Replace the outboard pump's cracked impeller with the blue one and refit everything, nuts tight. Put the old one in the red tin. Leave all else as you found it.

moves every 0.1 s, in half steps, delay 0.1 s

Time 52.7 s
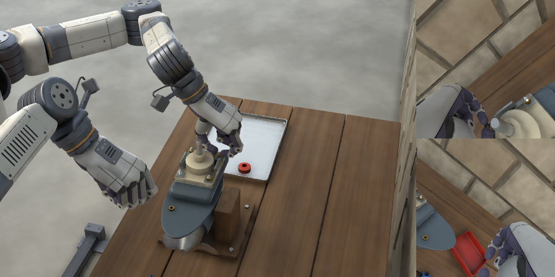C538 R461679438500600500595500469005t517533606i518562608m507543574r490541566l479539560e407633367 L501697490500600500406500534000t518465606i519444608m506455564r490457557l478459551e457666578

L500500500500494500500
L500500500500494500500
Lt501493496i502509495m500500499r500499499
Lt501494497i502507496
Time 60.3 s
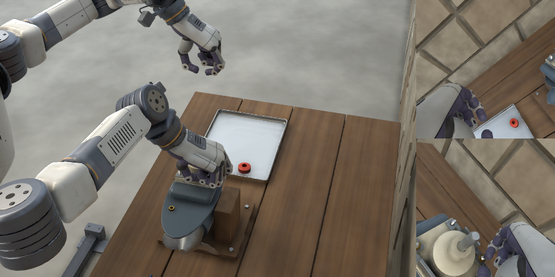C538 R492699470501600500600499500006t517532606i517565609m507543574r490541566l479539560e433645394 L492679537500600500405500530005t517468606i518439608m506457575r490460566l479461560e428664610

R525502540t500499500
R537502515t501501500i501495498
R526500472
R502498450t503502500i500499500
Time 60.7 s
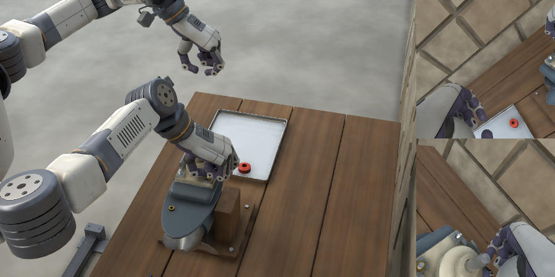C538 R498699473500600500600500501007t519530607i518561607m507543574r490541566l479539560e435646397 L492679538500600500405500530005t517468606i518439608m506457575r490460566l479461560e428664610

R475500458i500501500
R465502480t495503499
R474502526t497501499
R497500548
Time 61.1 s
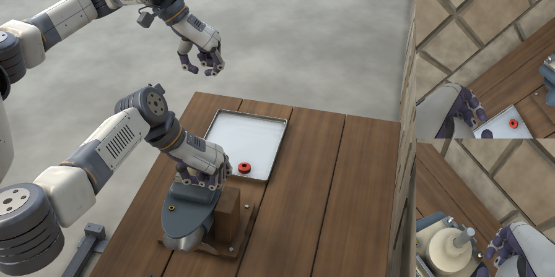C538 R492699469501600500600499500005t519533606i518562608m507543574r490541566l479539560e433645394 L492679537500600500405500530005t517468606i518439608m506457575r490460566l479461560e428664610

R527500542i500499500
R539502517i501495499
R528500472
R501500452t502501500i500499500
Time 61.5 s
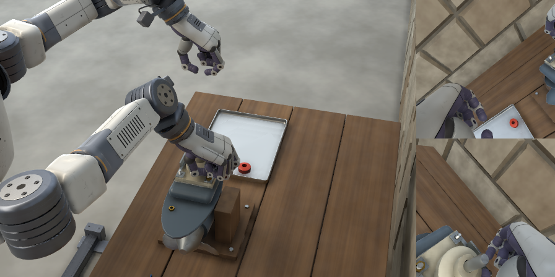C538 R498699473500600500600500501006t520531607i518561608m507543574r490541566l479539560e435646397 L492679538500600500405500530005t517468606i518439608m506457575r490460566l479461560e428664610

R475502458
R462502479t495501500i500501500
R473502522t496501500
R499500548t498500500
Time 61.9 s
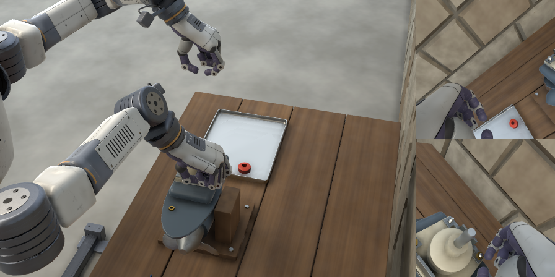C538 R492699469501600500600499500004t519533607i518562608m507543574r490541566l479539560e433645394 L492679537500600501405500530005t517468606i518439608m506457575r490460566l479461560e428664610

R527500544
R538502525
R528502474i500498499
R500500450t502500500
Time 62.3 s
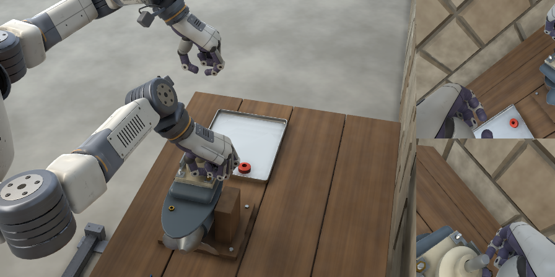C538 R498699474500600500600500501006t519532607i518562608m507543574r490541566l479539560e435646397 L492679539500600500405500530005t517468606i518439608m506457575r490460566l479461560e428664610

R475502456
R462502479t495499500
R473502518t494499499
R497500546 L500500500
